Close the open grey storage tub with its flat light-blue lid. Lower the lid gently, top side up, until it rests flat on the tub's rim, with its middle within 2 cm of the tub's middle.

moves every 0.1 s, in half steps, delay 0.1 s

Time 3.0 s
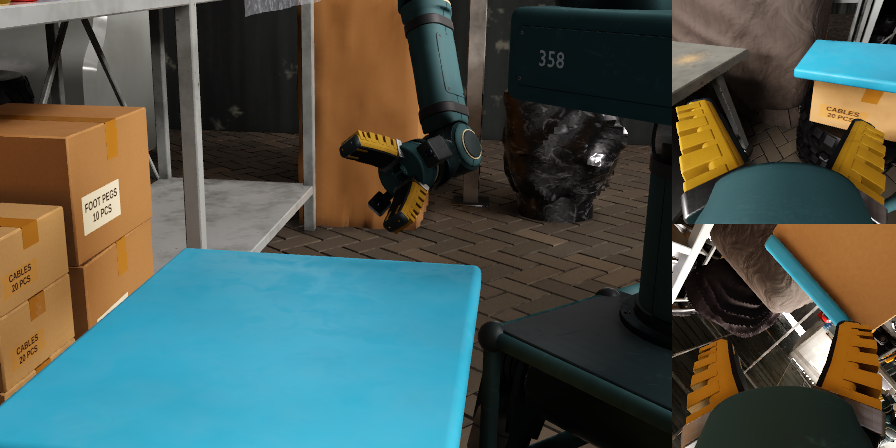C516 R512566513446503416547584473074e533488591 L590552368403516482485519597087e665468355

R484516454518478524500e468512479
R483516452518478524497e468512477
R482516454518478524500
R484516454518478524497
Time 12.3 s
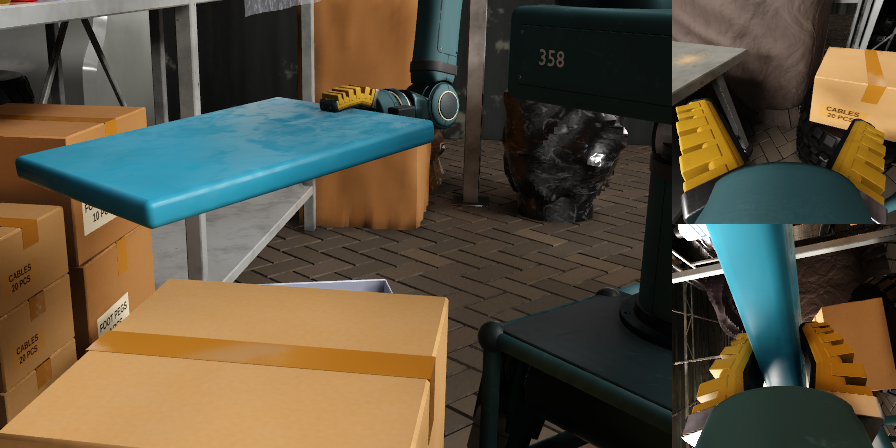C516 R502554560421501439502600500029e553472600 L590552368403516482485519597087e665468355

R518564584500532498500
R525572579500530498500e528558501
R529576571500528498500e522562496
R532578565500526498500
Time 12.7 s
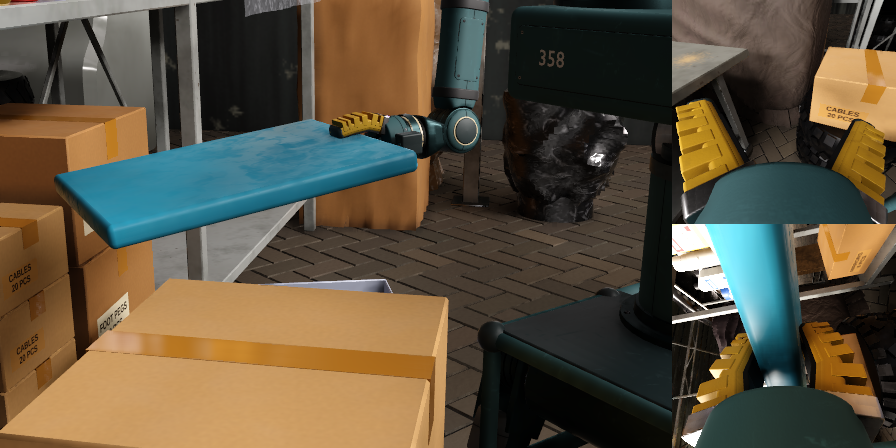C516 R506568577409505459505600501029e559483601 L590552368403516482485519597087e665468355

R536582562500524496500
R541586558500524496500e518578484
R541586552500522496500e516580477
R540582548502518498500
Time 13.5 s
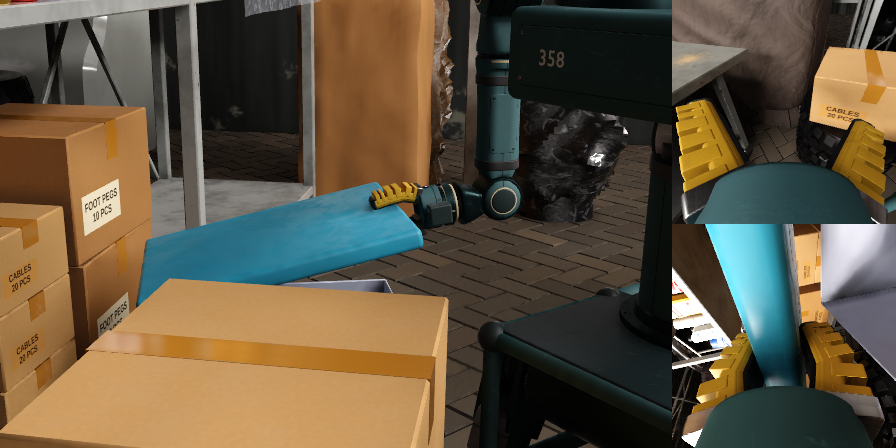C516 R522600598402514487514599500029e569510593 L590552368403516482485519597087e665468355

R507516509
hold
hold
R500498498
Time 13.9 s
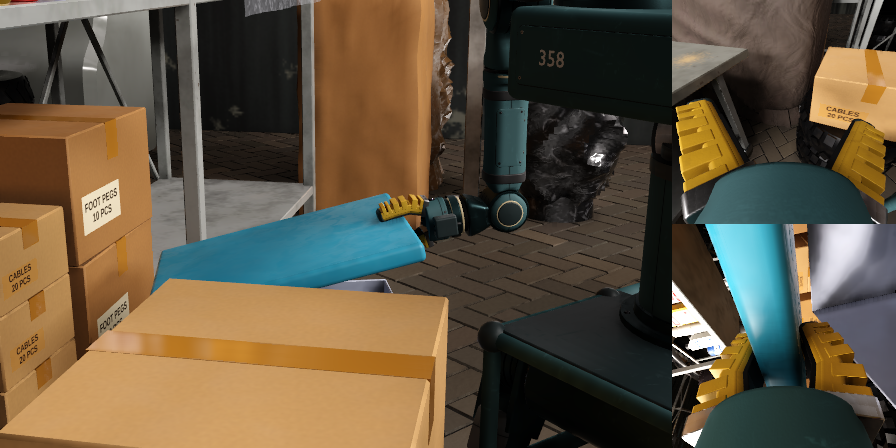C516 R524603600402515490515599500029e570513592 L590552368403516482485519597087e665468355

R500502498501500506500
R500518498
R498536498503500506500
R498542498504498504500
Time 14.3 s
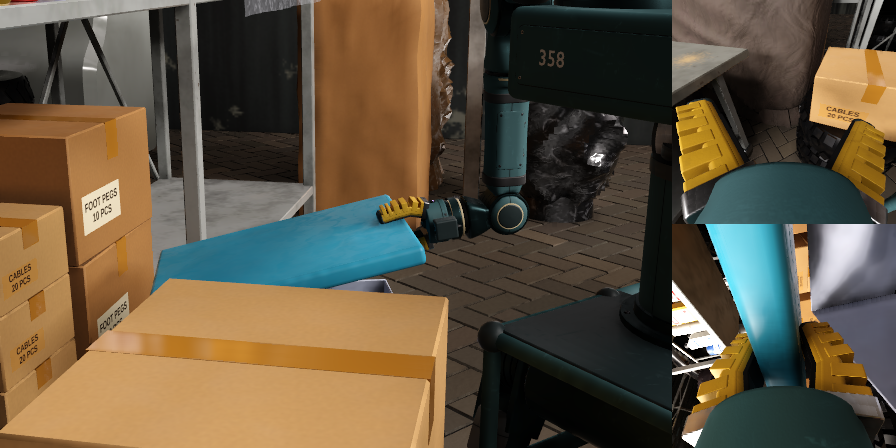C516 R524606600402514489514599501028e570518589 L590552368403516482485519597087e665468355

R500542498504500498510
R504540500501502492505
R506538501497502488509
R506528501500500484500
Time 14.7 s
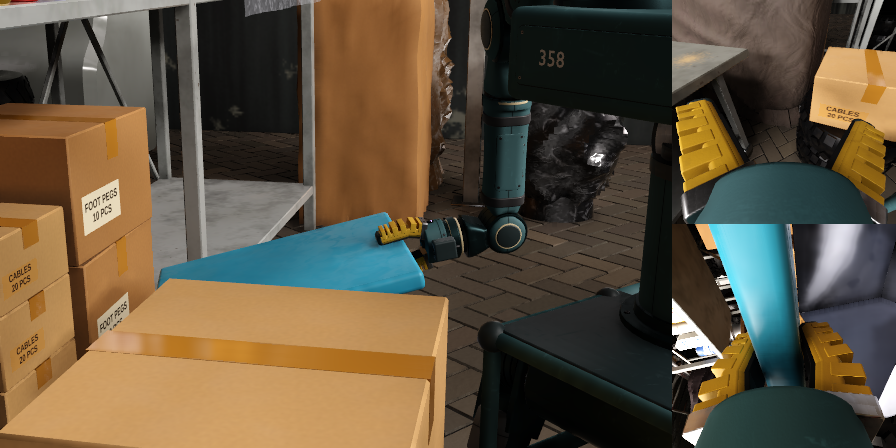C516 R524615600402519490519598503027e570524584 L590552368403516482485519597087e665468355

R502516500502500480500
R502510500504500478500
R502510500502500478505
R504512500502500478500e490472519
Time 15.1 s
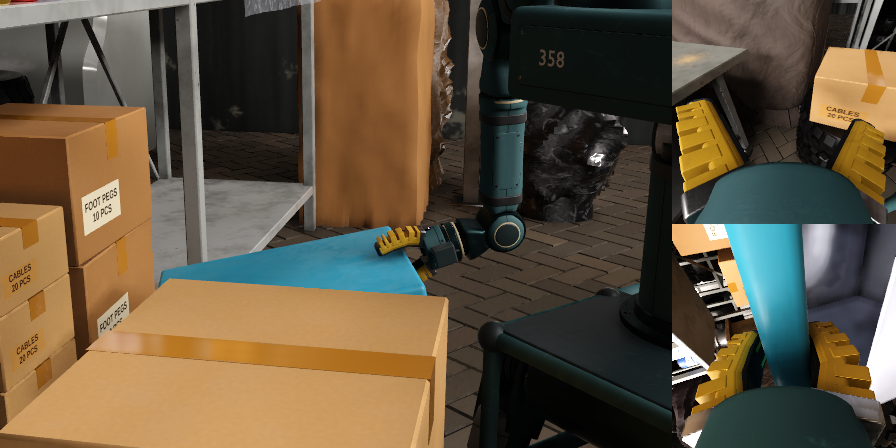C516 R524619600407534490534594504039e567520587 L590552368403516482485519597087e665468355

R506516501502500478500e492478515
R512524501502500480500e496492504
R518534502502500482500
R516544502504500484500
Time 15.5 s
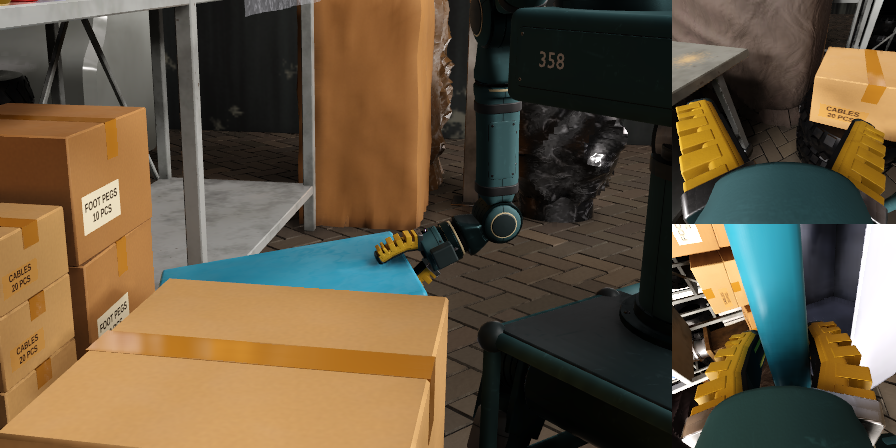C516 R526623600411545490545589505040e566519588 L590552368403516482485519597087e665468355

R512550501502500484503
R506544501501500486500
R502536502501500490507
R498534500501500492500
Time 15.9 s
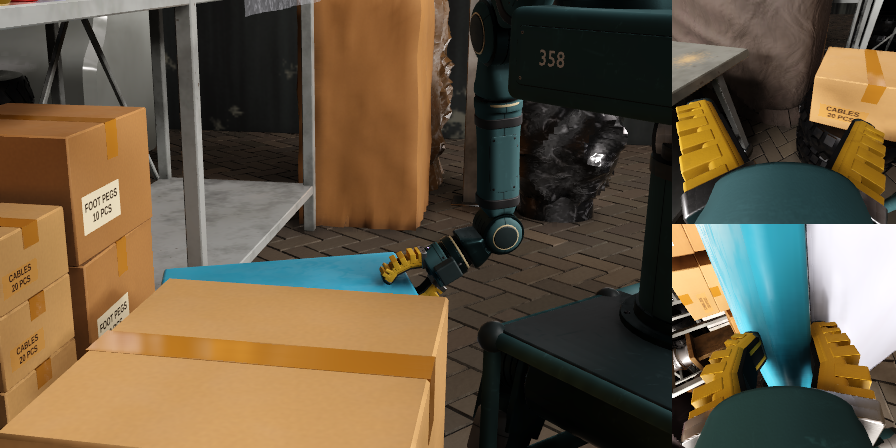C516 R528633600415552491552585505042e566526583 L590552368403516482485519597087e665468355

R498526500
R500512500
R500508500
hold
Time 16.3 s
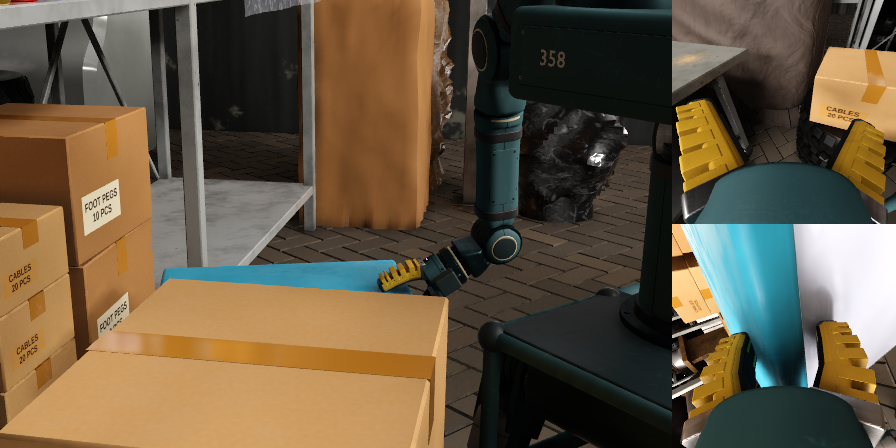C516 R528636600416553491553585506055e566529580 L590552368403515482485519597087e665468355

hold
R498508500500500496507
hold
hold
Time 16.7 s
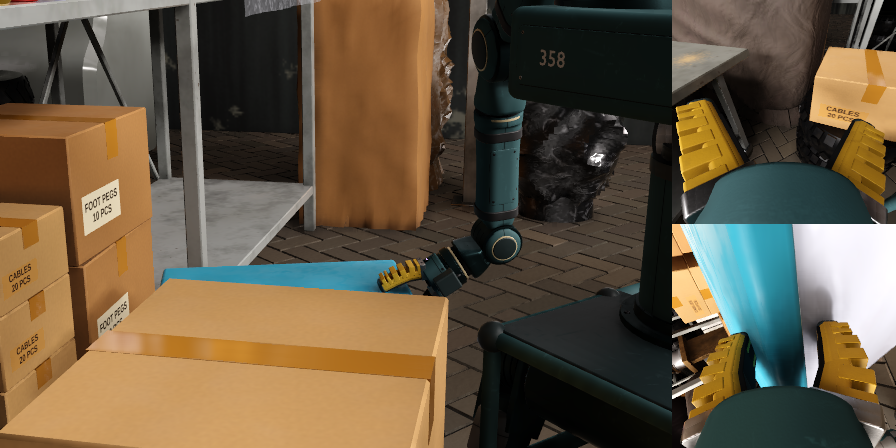C516 R528636600416553491553585506055e566529580 L590552368403515482485519597087e665468355

R514502501501502494510
R532496503501502488509
R542478506501500486500
R542464506502500484512
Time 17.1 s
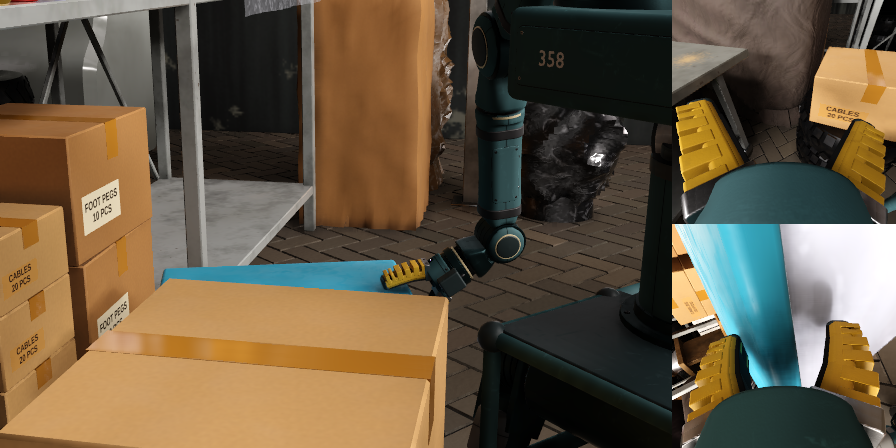C516 R532635601419557492557582506066e567524585 L590552368403515482485519597087e665468355

R540444506502500480500
R538428506502500478521
R532426505502498480500e489396549
R524440502502498484500
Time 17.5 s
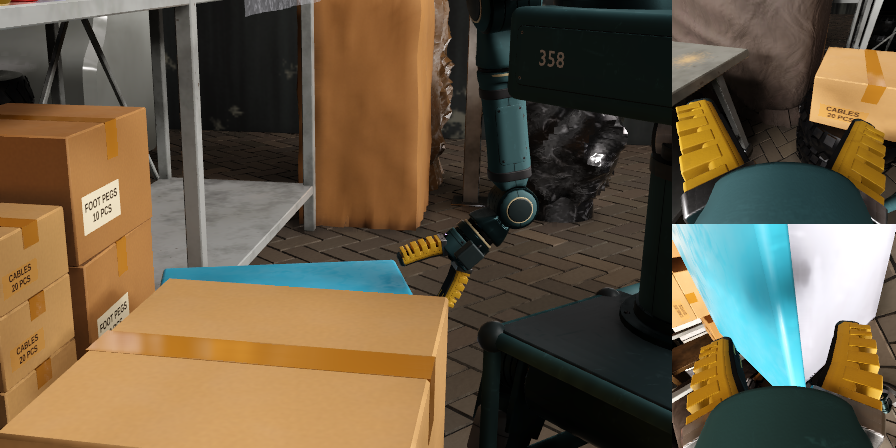C516 R541621602429570493569572507087e565504596 L590552368403515482485519597087e665468355

R512466499501500490500
R504488500
hold
R500500500
